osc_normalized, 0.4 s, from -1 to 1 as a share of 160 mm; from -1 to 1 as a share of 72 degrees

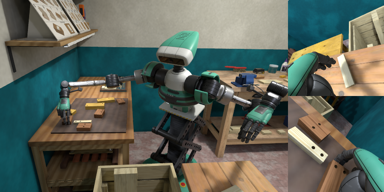R 611 -485 33, -1 0 -100, 61 79 -1, 85, tips 15 -3 125, 24 96 126, 6 97 125, -10 40 66, -22 39 59. L 294 494 200, 1 0 -100, -95 31 -2, 96, tips 15 12 123, 21 -106 124, 4 -106 125, -13 -107 122, -28 -104 102. Base. Camera 1123 578 649, -71 -59 -38, -64 76 3

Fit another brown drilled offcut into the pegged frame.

[0.000, 0.004, -0.010, 0.000, 0.000, 0.000, -0.38, 0.001, 0.030, 0.001, -0.001, -0.024, 0.000, -0.001, -0.018, 0.000, 0.000, 0.000, 0.000, 0.000, 0.000, 0.000, 0.000, 0.000, 0.000, 0.000, 0.000, 0.000, -1.00, 0.000, 0.000, 0.000, 0.000, 0.000, 0.000, 0.000, 0.000, 0.000, 0.000, 0.000, 0.000, 0.000, 0.000, 0.000, 0.000, 0.000, 0.000]
